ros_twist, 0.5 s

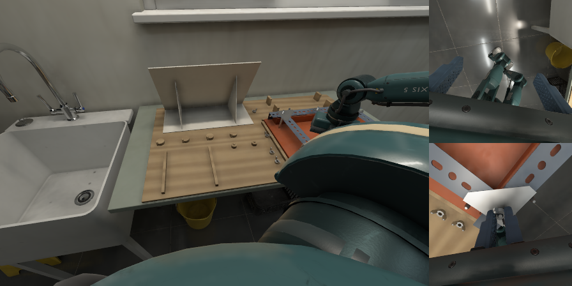R 176 -563 92, 0 0 -100, -92 -39 0, 14. L 278 366 289, 1 0 -100, 62 -78 1, 110. Base. Head -39 43. Camera 94 -52 482, 57 -46 -68, -63 -78 0

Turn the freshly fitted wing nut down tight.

right_twist: {linear: {x: 0.000, y: 0.000, z: 0.000}, angular: {x: -0.01, y: 0.00, z: -1.08}}
right_gripper: {position: 0.037}
left_twist: {linear: {x: 0.000, y: 0.000, z: 0.000}, angular: {x: 0.00, y: 0.00, z: 0.00}}
left_gripper: {position: 0.110}
cmd_vel: {linear: {x: 0.000, y: 0.000}, angular: {z: 0.000}}
head: {pan: 0.00, tilt: 0.00}
